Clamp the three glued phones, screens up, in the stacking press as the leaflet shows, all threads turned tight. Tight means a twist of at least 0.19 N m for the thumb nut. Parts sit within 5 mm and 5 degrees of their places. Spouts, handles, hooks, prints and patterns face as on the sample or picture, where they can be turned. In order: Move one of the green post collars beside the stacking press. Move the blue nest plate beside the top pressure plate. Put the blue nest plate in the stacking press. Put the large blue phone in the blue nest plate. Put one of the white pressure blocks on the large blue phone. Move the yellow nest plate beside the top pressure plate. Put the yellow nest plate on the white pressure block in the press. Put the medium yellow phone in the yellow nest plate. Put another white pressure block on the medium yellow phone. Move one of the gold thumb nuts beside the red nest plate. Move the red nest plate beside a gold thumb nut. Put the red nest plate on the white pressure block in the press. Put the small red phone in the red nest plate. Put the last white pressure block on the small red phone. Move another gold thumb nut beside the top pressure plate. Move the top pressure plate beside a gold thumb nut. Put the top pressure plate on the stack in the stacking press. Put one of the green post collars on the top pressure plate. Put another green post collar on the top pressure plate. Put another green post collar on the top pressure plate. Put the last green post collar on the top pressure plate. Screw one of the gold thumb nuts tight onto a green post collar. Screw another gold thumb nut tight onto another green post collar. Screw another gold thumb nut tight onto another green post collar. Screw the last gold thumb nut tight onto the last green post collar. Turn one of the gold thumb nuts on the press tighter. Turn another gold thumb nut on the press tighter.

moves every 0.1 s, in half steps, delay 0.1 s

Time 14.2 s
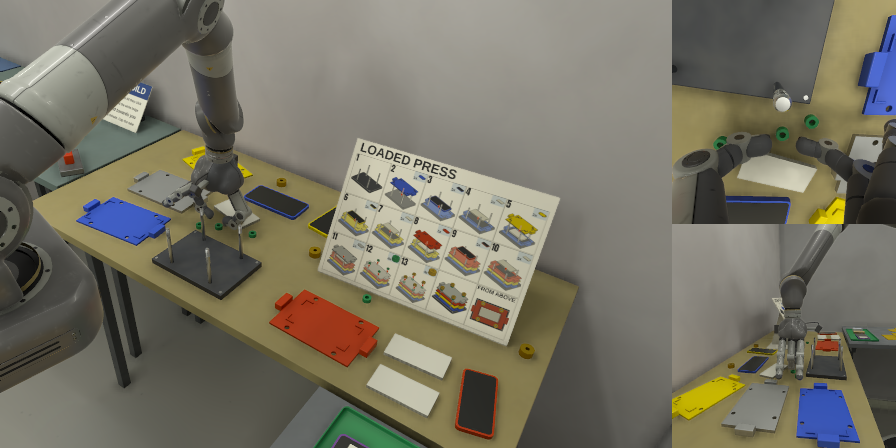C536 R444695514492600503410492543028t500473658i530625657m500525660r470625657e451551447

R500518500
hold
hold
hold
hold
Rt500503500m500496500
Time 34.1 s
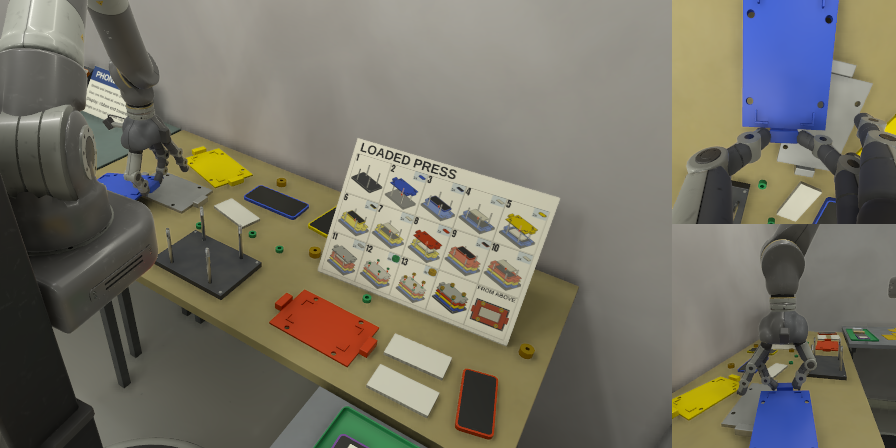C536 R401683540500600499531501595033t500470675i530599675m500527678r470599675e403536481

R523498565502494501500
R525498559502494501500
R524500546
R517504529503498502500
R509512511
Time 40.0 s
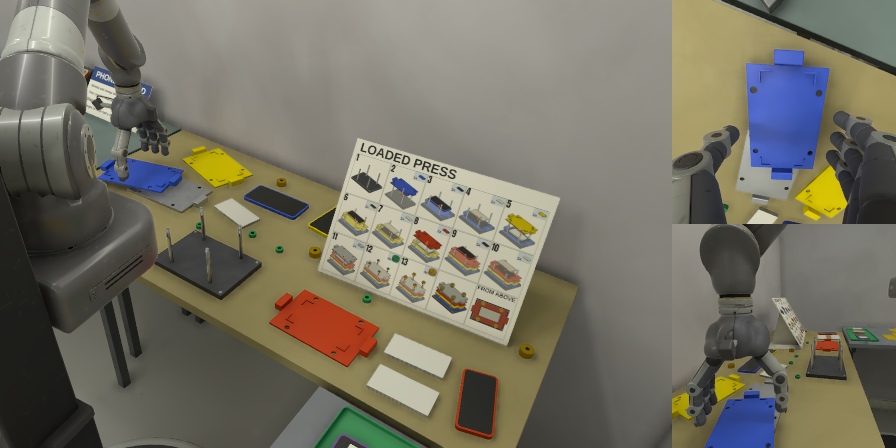C536 R384683562500600500527500596125t500426677i530573679m500575679r470574679e395550487

R500510500m500501499
R500504500r500502499
hold
Rt500499500
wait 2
R502506501
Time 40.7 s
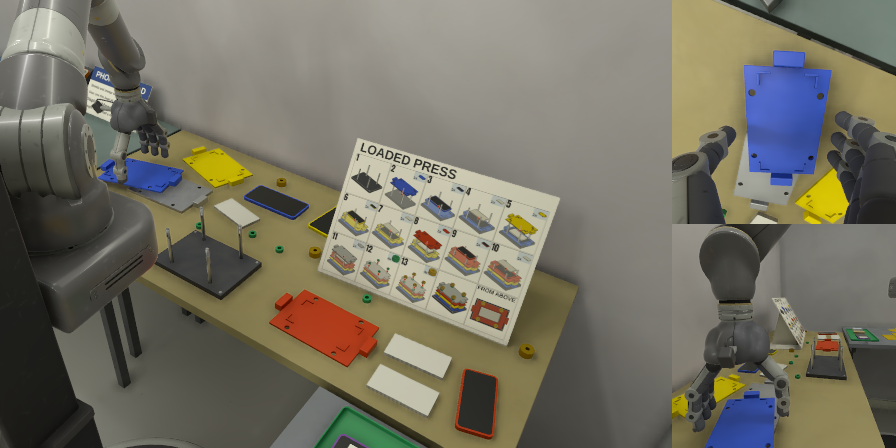C536 R384685562500600500527500596130t500422676i530575678m500575678r470576678e395551488

R502514501
R502526501
R503532500
R501526498
R500516500
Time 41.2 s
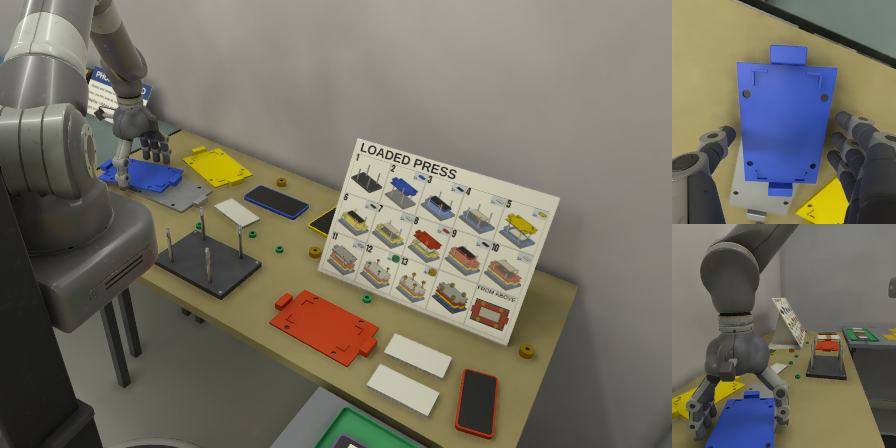C536 R385691562500600500527500596130t500422676i530575678m500575678r470576678e395556490

R500508500
hold
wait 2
Rt500509500i500491500m500491500r500491500
Rt500512500i500487500m500488500r500488500
Rt500511500i500488500m500488500r500488500
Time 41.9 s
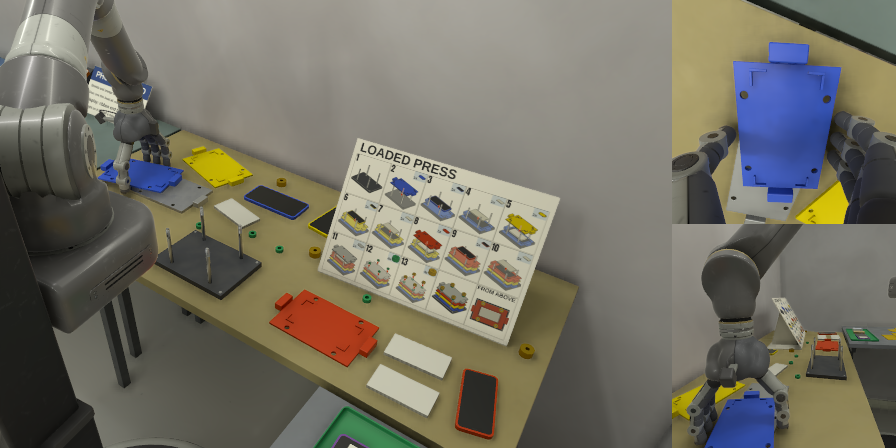C536 R385692563500600500527500596121t500426676i530571678m500571678r470571678e395556490

Rt500501500i500499500m500499500r500499500
Rt500508502i500495501m500495501r500496501
Rt500522502i500489501m500489501r500490501
Rt500532501i500483501m500483501r500483501
Ri500483501
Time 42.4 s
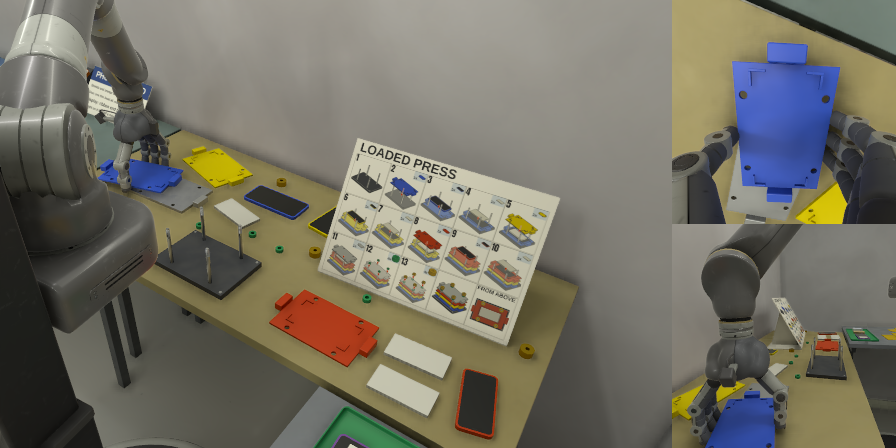C536 R385692562500600500527500596113t500429676i530566678m500566678r470566678e395556490

Rt500534499i500479500m500480500r500480500
hold
Ri500480500r500481500
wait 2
R501492498
R502480497
R511464488501502498500
R521454473
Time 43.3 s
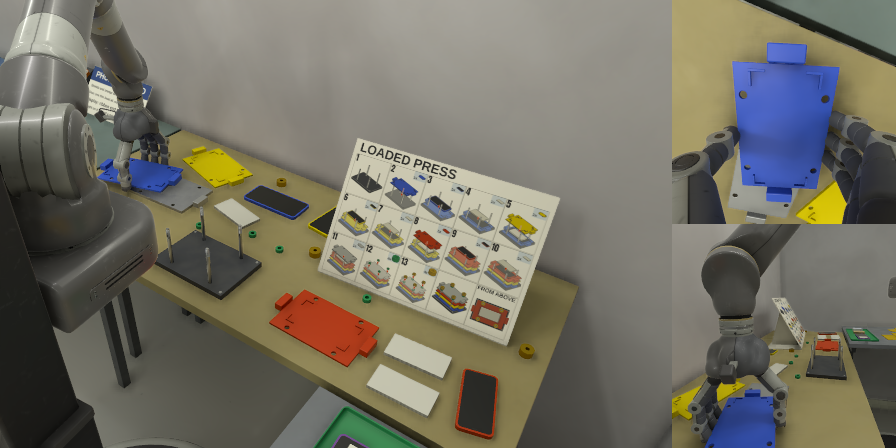C536 R385689562500600500527500596113t500429676i530565678m500565678r470565678e395552488

R535450456500506500500
R551456441499508502500
R557464432499508502500
R557468432498508499500
R555470431498510499500
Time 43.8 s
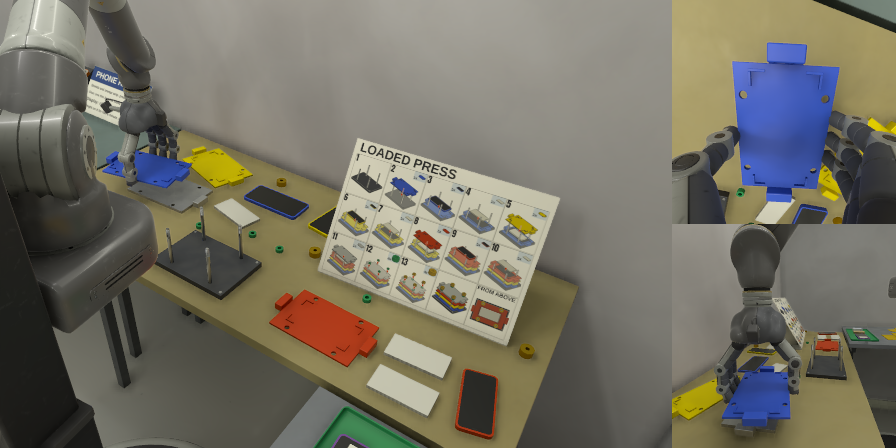C536 R397678547500600501533499595113t500429676i530565678m500565678r470565678e402534479

R555470431498510499500
R558472431498508499500
R558472431497508500500
R557472432497508500500
R558474433498508499500
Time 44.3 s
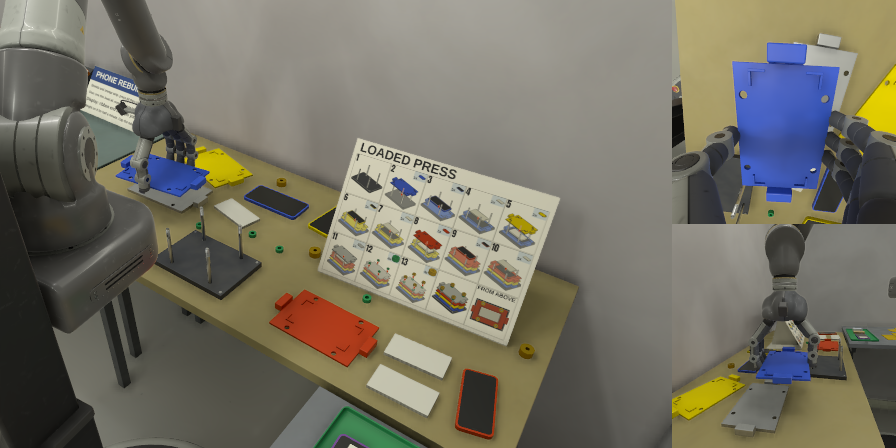C536 R412670529500600500540500591113t500429676i530565678m500565678r470565678e410520469

R560476432500508500500
R560476432500508500500
R560478432497506500500
R560480432497506500500
R561480433498506499500
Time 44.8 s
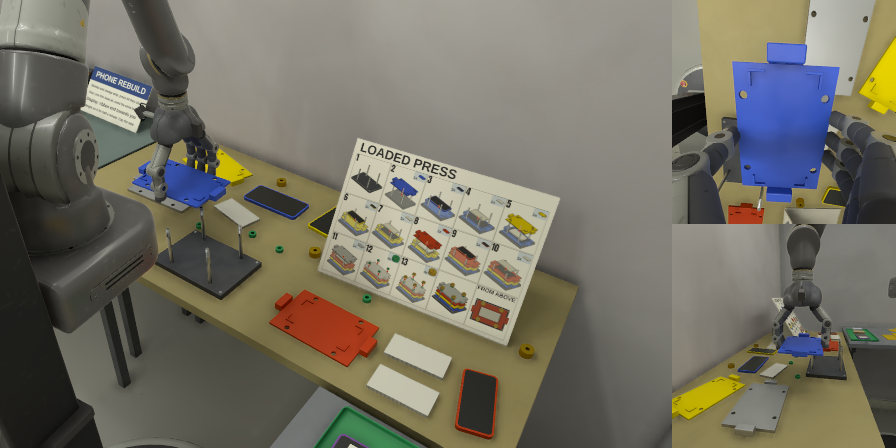C536 R429664510500600501546500589113t500429676i530565678m500565678r470565678e419510457

R561480433498506499500
R561482433498506499500
R559488436498506499500
R549502447500506500500
R535516461
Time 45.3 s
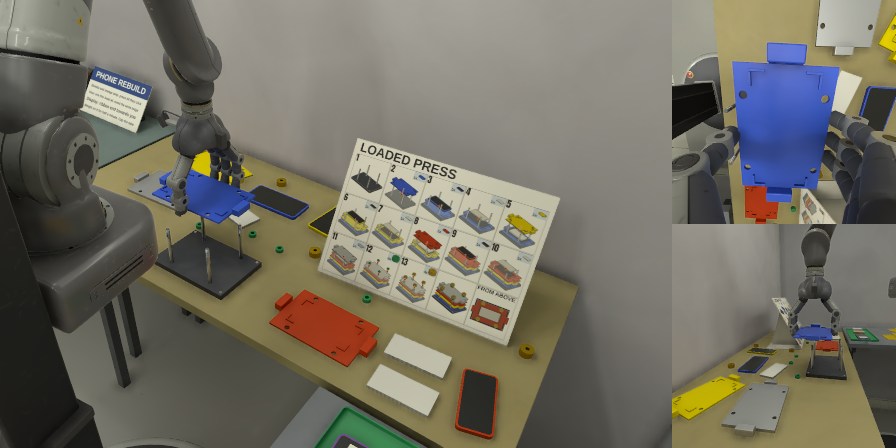C536 R445660492500600501551499586113t500429676i530565678m500565678r470565678e427504447

R519522479497502500500
R507518493
R503510500
hold
R500500500
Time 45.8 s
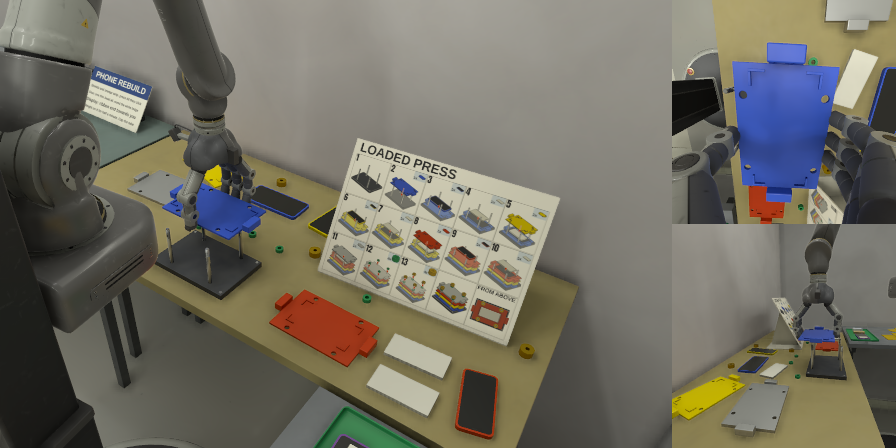C536 R449664488500600500553500585113t500429676i530565678m500565678r470565678e430506449

hold
hold
hold
R496500492
R490502483
R485504473
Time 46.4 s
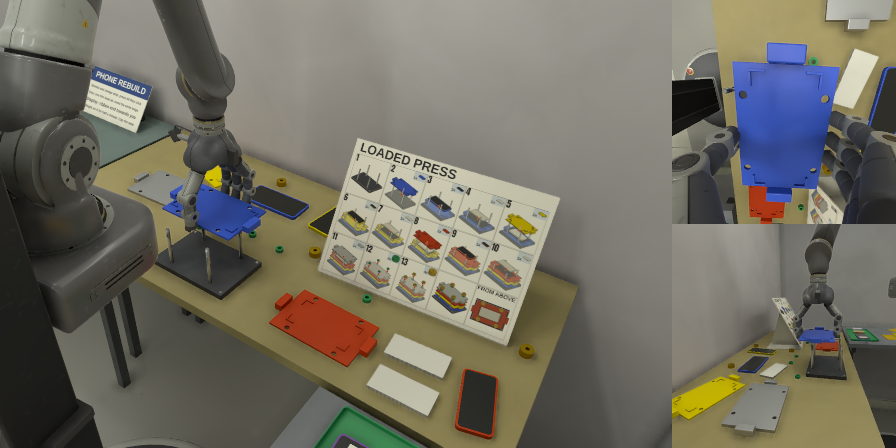C536 R448665487500600500553500585113t500429676i530565678m500565678r470565678e429506449

R482508466499500502500
R485514473
R491520484497500500500
R495520494
R498516499
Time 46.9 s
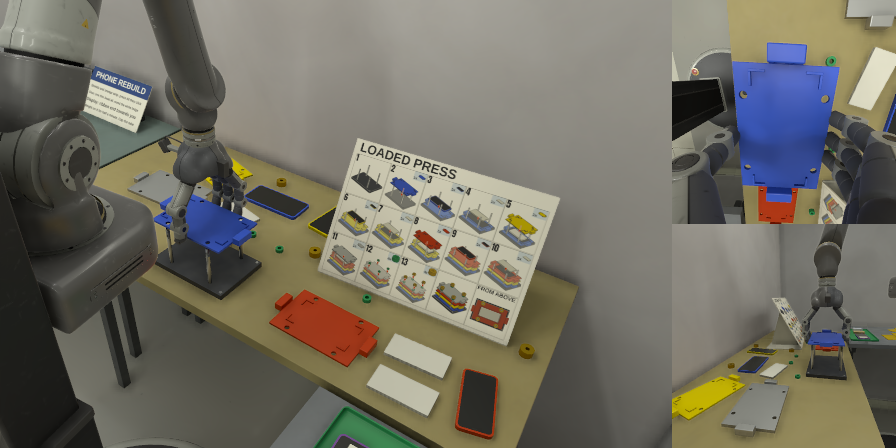C536 R445669480499600498553502585113t500429676i530565678m500565678r470565678e430507451

R500510500
R500508500
R500504500
hold
hold
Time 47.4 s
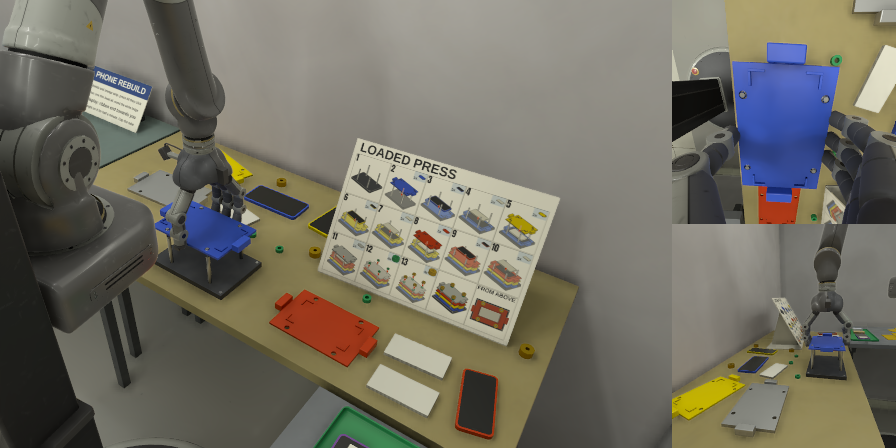C536 R445671480499600498553502585113t500429676i530565678m500565678r470565678e431509453

R500506500
R500512500
R500512500
R500512500
R500512500
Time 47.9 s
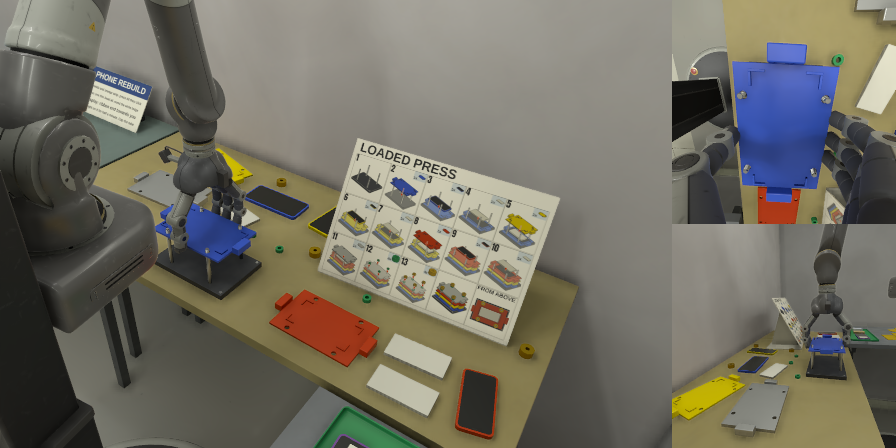C536 R444674480499600498553502585113t500429676i530565678m500565678r470565678e432511455

R500510500
R500506500
R501504498
hold
R500500500
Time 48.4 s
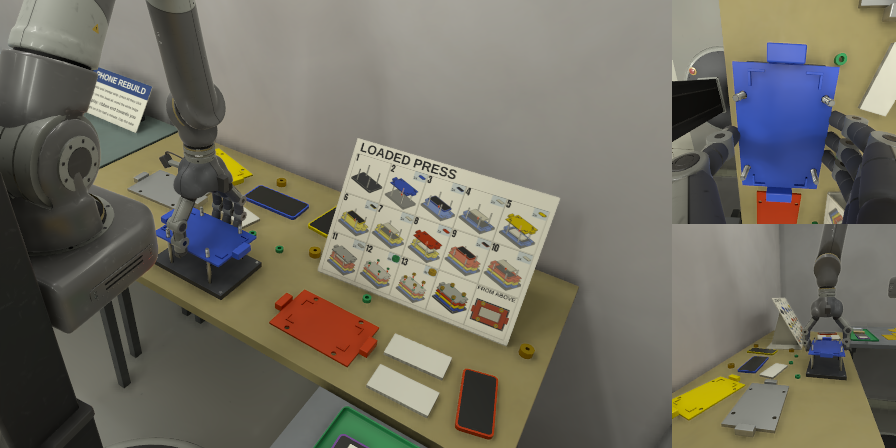C536 R445676480499600498553502585113t500429676i530565678m500565678r470565678e433512457

hold
hold
R500506500
R500516500
R500524500
R500530500
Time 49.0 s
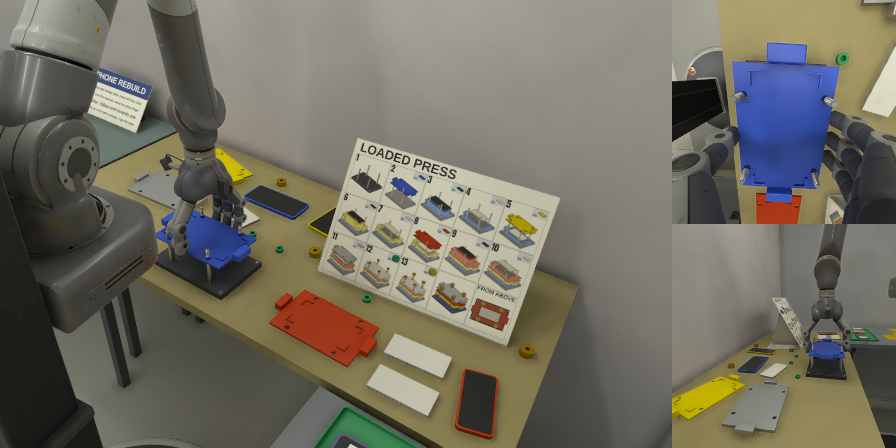C536 R445678480499600498553502585113t500429676i530565678m500565678r470565678e433513458

R500532500
R500532497
R501532498
R500530500
R500522500
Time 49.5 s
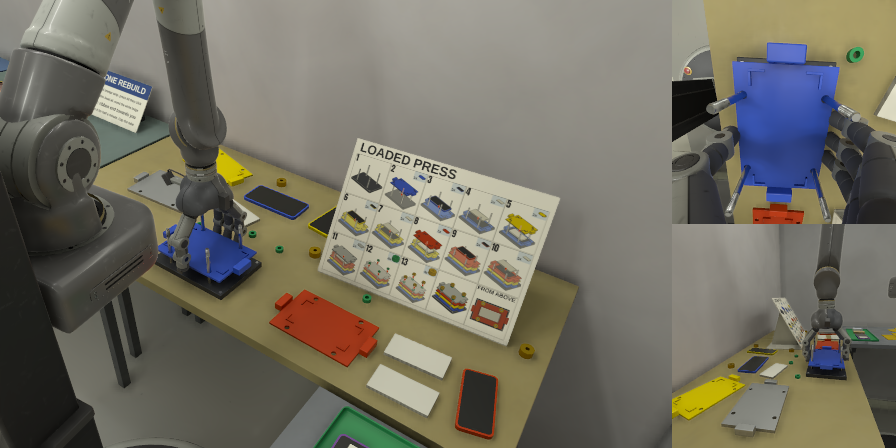C536 R445688480499600498553502585113t500429676i530565678m500565678r470565678e438522467

R500512500
hold
R498500499t500533499i500481500m500482500
hold
hold
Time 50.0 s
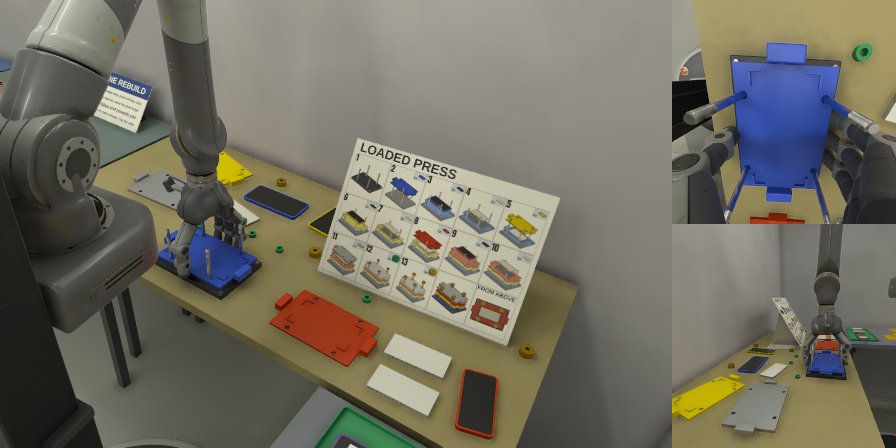C536 R445690480499600498553502585113t500429676i530565678m500565678r470565678e439524468

R500502500t500524501i500486501m500487501r500487501
Rt500508501i500495500m500496500r500496500
Rt500499500i500501500m500501500r500501500
Rt500498500i500502500m500502500r500502500
R500500500t500498500i500504500m500504500r500504500
Rt500497500i500505500m500505500r500505500
Rt500496500i500510500m500510500r500509500
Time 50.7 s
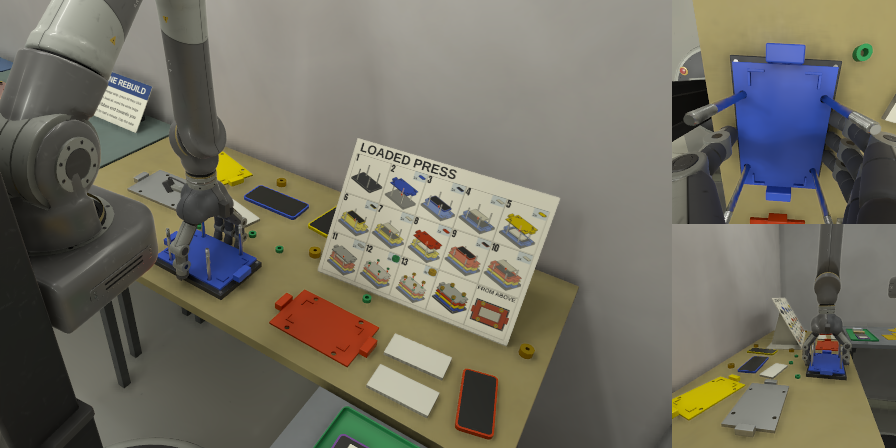C536 R444691480500600499553501585119t500425676i530567678m500567678r470568678e439524468

Rt500497500i500507500m500507500r500506500
Rt500499500m500503500
Rt500501500
Ri500499500
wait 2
R500492500
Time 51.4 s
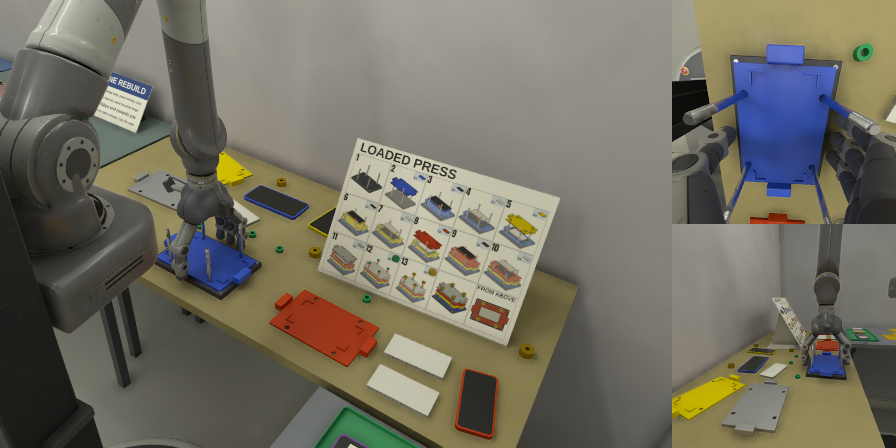C536 R444691480499600498553502585128t500423676i530574678m500574678r470574678e439524468

R500482500
R500470500
R502462501
R504466505
R505476511
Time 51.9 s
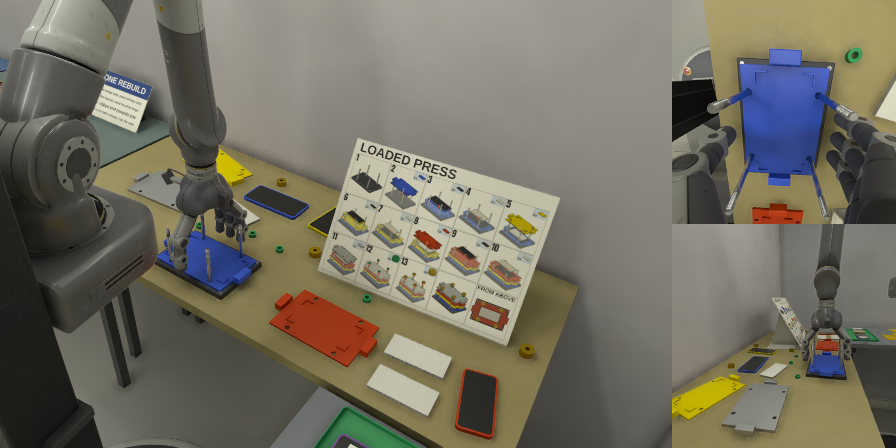C536 R445684481499600498553502585128t500423676i530574678m500574678r470574678e436517462

R510482521
R514484529
R513490524
R509500516
R504516508
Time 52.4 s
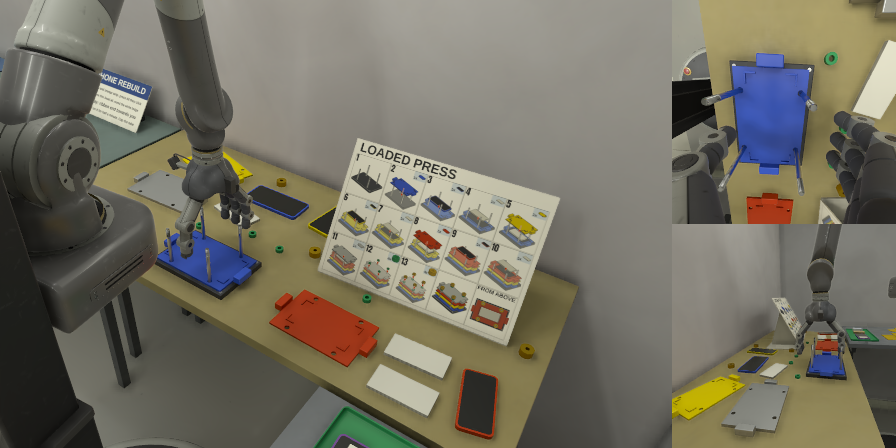C536 R447680486499600498553502585128t500423676i530574678m500574678r470574678e435516461

R501528506
R500528503
R500520500
R500510497
hold
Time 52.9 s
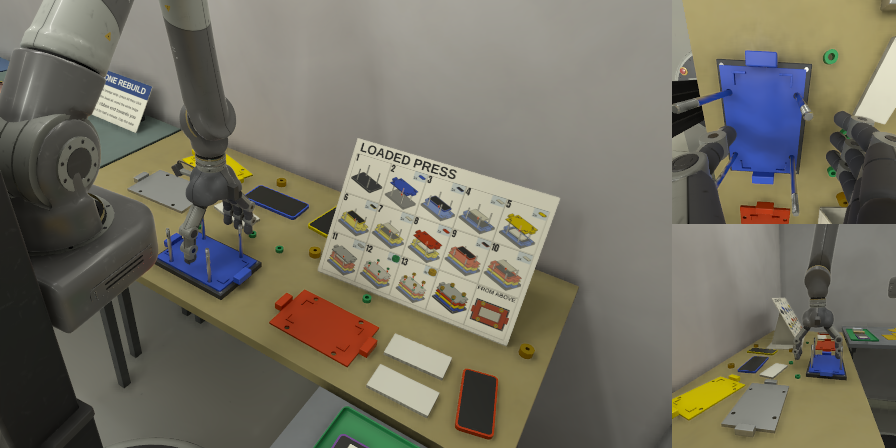C536 R448686487499600498553502585128t500423676i530574678m500574678r470574678e437521466

R500500500
hold
Ri500501500m500501500r500501500
Rt500493499i500507499m500507499r500508499
Rt500479494i500522494m500522494r500522494
Rt500466486i500530489m500535487r500535487
Rt500466483i500534485m500535484r500535484
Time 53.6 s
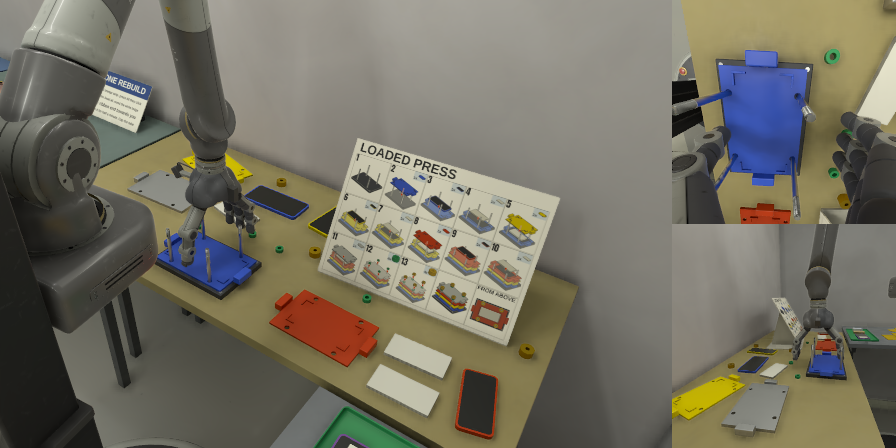C536 R448686487499600498553502585152t500405671i530594673m500595673r470595673e437521466

Rt500477487i500524488m500523487r500523487
Rt500486491i500514492
Rt500493494m500504497r500504497
hold
R500498500t500507507i500496502m500495503r500495503
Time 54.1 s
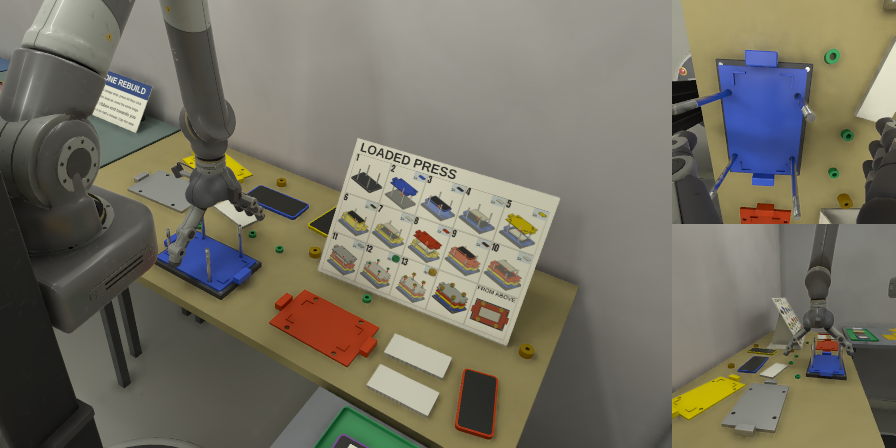C536 R448686487499600498553502585152t500382657i530618661m500618660r470619660e437521466

R500490500t500511510i500488508m500487509r500487509
R500478500t500513511i500488508m500487509
R500460500t500516511i500490507m500490507r500490507
R500442503500502500500t500509506i500492505m500492505r500492505
R501424508500506500500t500508505i500493505m500493505r500493505
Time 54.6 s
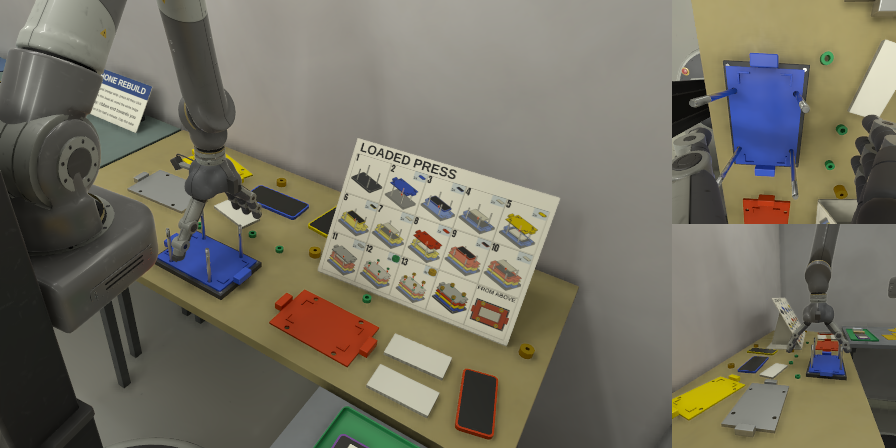C536 R448679487499600498553502585152t500396669i530605669m500604670r470605669e435517462

R505416513500510500500i500494504m500494504r500494504
R508430520500516500500i500494504m500495503r500494504
R511452527498522499500t500506503i500496502m500496502r500496502
R514480536498526499500t500501500i500499501m500499501r500498501
R515500542498530499500i500499500m500499500
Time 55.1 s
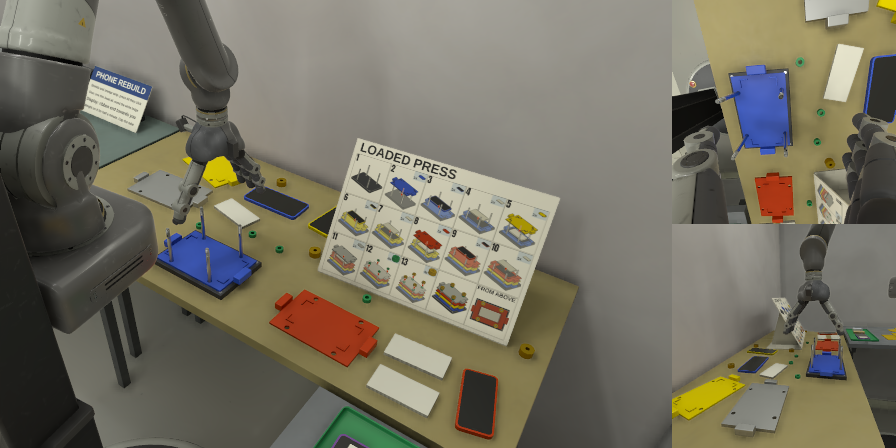C536 R450661494500600499567501574152t500404673i530597675m500596675r470596675e427507451

R518510544500534500500t500498499
R520512545500534500500
R520512545501534498500
R520512545501536498500
R520512545501536498500
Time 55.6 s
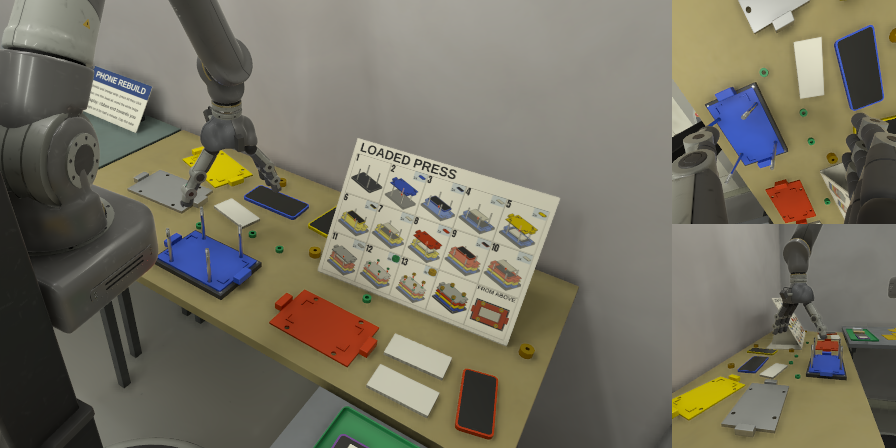C536 R455664505500600498586501551152t500402672i530596675m500596675r470596675e426512458

R520514545501534498500
R521514546501534498500
R521516546501534498500
R522516545501534498500
R524518543501534498500
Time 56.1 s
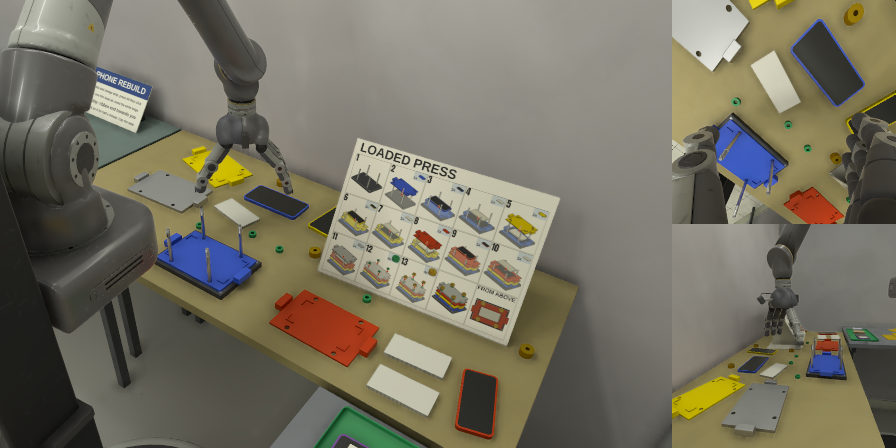C536 R461669519500600498599500516152t500402672i530596675m500596675r470596675e425522470

R525520544501534498500
R524520546501534498500
R524520546501534498500
R525522544504534498500
R528522544504534498500
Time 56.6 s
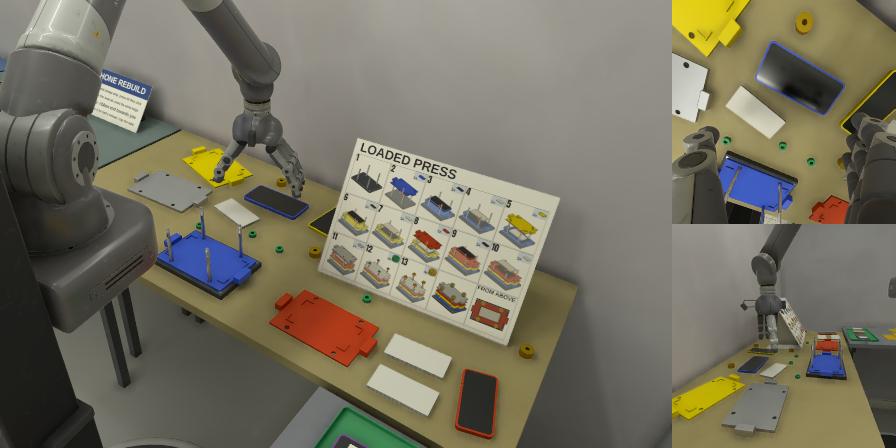C536 R468674531501600498599499483152t500402672i530596675m500596675r470596675e425533479

R525520544501534498500
R524522546501534498500
R524526543501534498500
R522534535501528498500
R514538525503520500500
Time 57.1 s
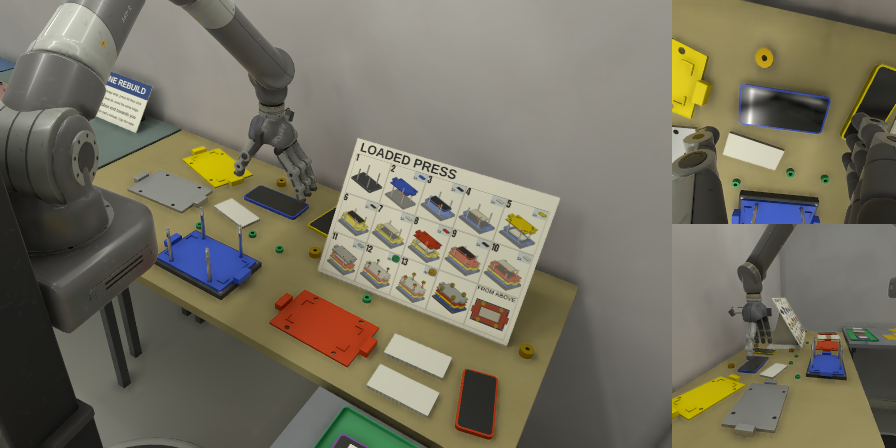C536 R475681543501600498588498453152t500402672i530596675m500596675r470596675e425547487

R507532515503510500500
R504520505
R502510501501500498500
hold
R500502500
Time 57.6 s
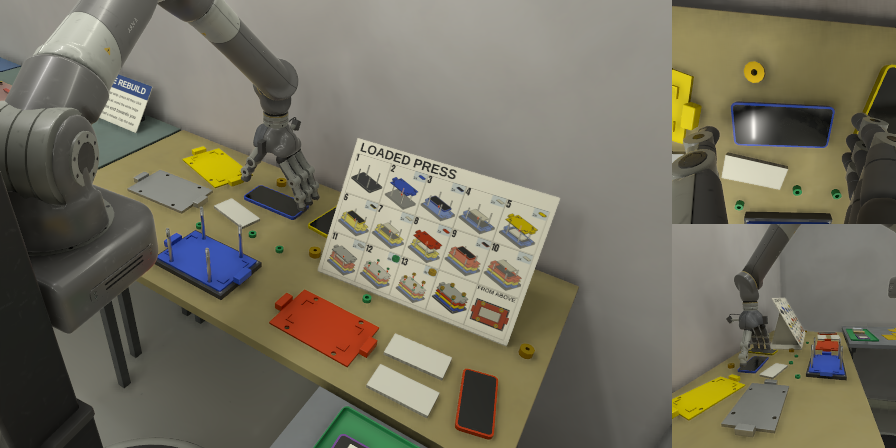C536 R476687545502600499586498449152t500402672i530596675m500596675r470596675e426552489

hold
hold
hold
R500508500
R500520497
R500530497
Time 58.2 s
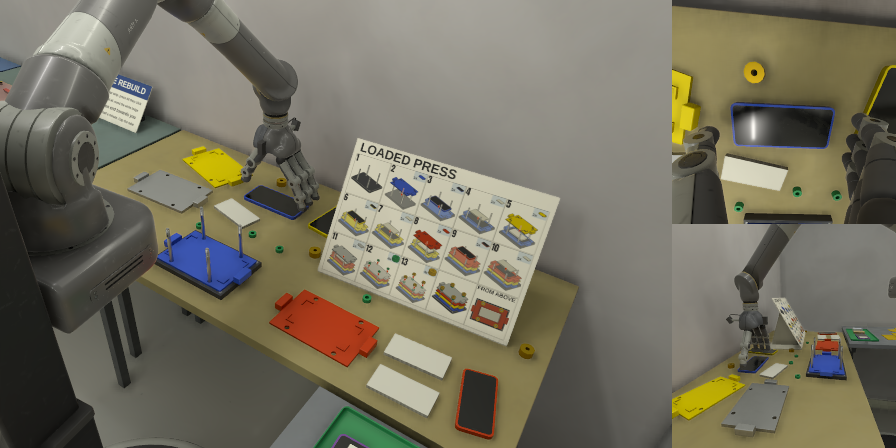C536 R476688545502600499586498449152t500402672i530596675m500596675r470596675e426553490

R501534498
R500528500
R500518500
R498508499
hold
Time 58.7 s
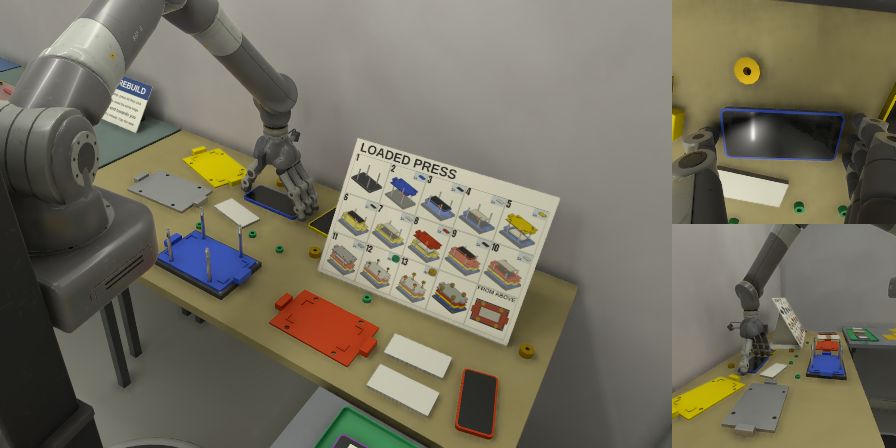C536 R476695544502600499586498449152t500401672i530596675m500596675r470596675e428557491

hold
hold
Rt500504502i500498501m500499501r500496502
Rt500504503i500497502m500498502r500495503
Rm500497502r500495503
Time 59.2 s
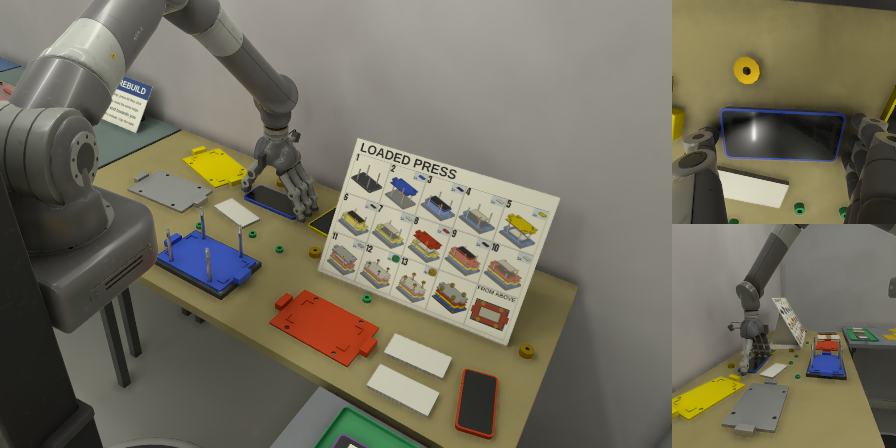C536 R476695544501600500586499449152t500402673i530595675m500596675r470595676e428557491

Rt500505503i500497502m500496503r500495502
Rt500507502i500496502m500495502r500493501
Rt500507502i500496502m500494502
Ri500496501m500493501r500493501
Rt500505502i500496501r500499501
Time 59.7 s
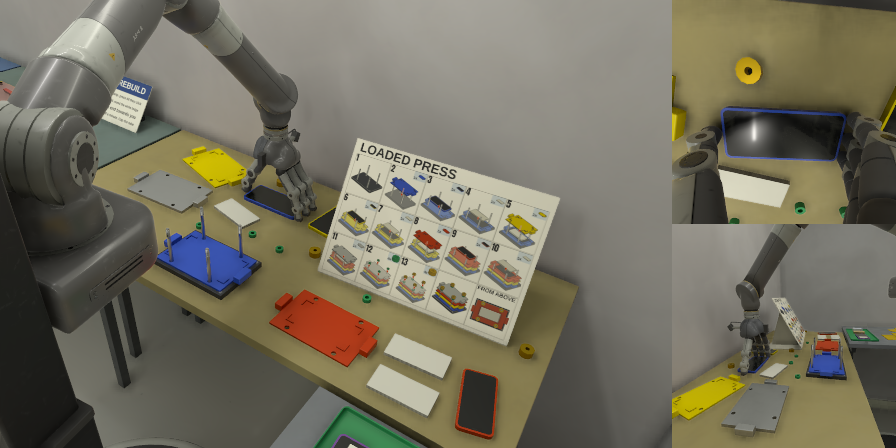C536 R476695545501600500586499449152t500404674i530591678m500590678r470589677e428557491

Ri500494501m500494501
Rt500510502i500494500m500494500
Rm500499500
Rt500506503i500499501m500499501r500498501
Rt500509505i500497502m500496502r500496501
Rt500513506i500495503m500493503r500494502
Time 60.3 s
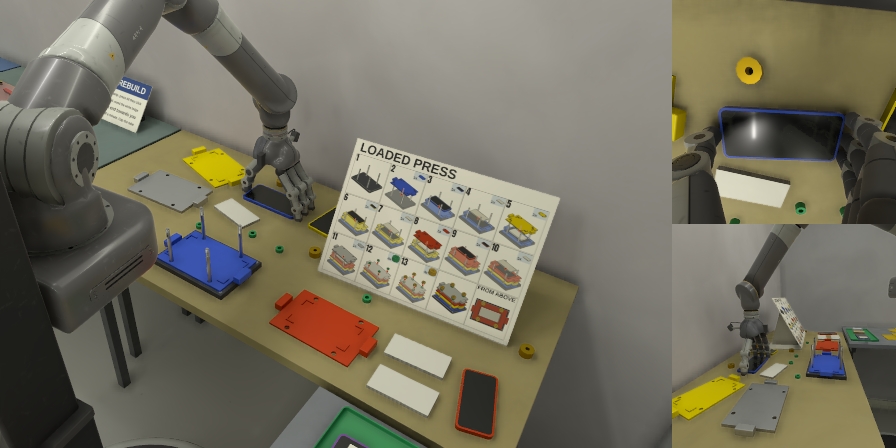C536 R475695545502600499586498449152t500405673i530588677m500587677r470589678e428557491

Rt500514506i500494502r500494502
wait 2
R502504497
hold
R502500497
R502498497
R501494498
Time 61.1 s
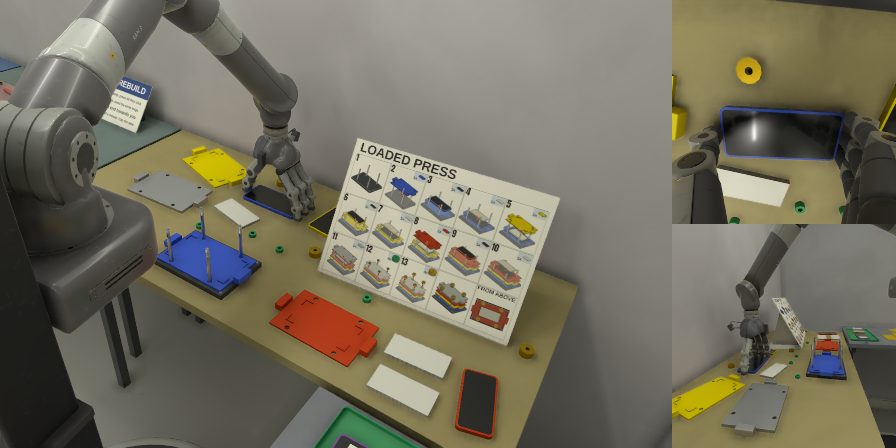C536 R476694545501600499586499449152t500406675i530587678m500587678r470587679e428557491

R501492498
R500492500
R500492500
hold
Rt500512504i500493502m500492502
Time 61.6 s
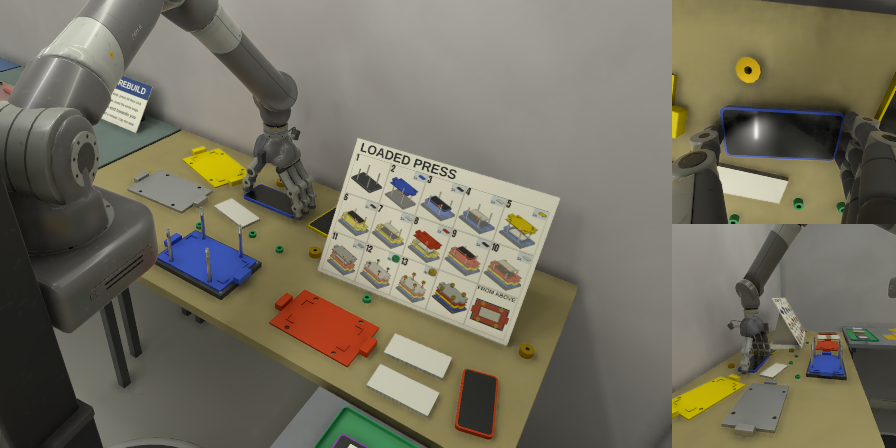C536 R476693544502600499586498449152t500407675i530587678m500587678r470587679e427556491

hold
hold
R500488500
R498476496
R494460488
R487448474
